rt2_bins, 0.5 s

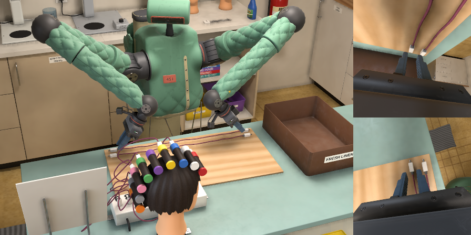R 529 -434 60, -9 -57 -82, -99 15 0, 23. L 613 95 59, 9 64 -77, -99 15 0, 23. Base. Camera 2145 -910 1210, -78 35 -52, 41 91 0

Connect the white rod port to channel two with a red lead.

0 127 110 102 128 128 127 202 131 146 104 128 128 127 202 128 128 128
